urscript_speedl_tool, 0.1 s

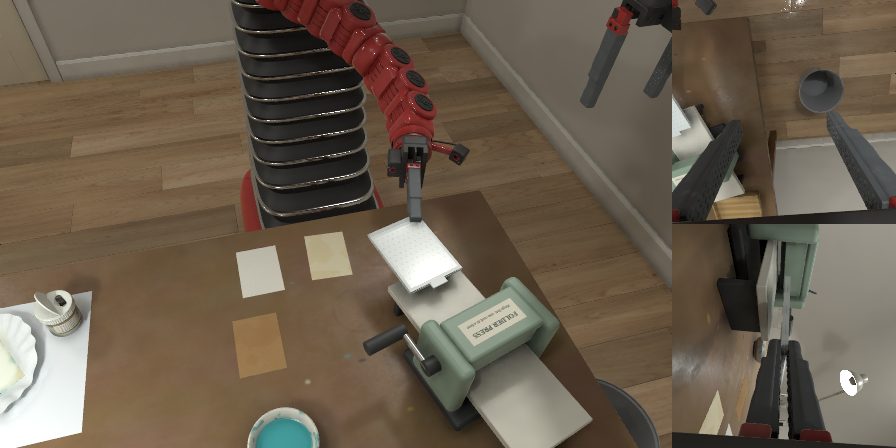R 120 567 515, -7 3 -100, -1 -100 -3, 5. L 359 369 549, 0 100 0, 97 0 24, 80. Camera 651, 0 75 66, 100 -1 0

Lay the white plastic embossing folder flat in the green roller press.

speedl(in_tool([0.060, -0.029, 0.088, 0.00, 0.00, 0.00]), a=5) # right
rq_move(255) # right
speedl(in_tool([0.000, -0.001, 0.000, 0.00, 0.00, 0.00]), a=5) # left
rq_move(0) # left
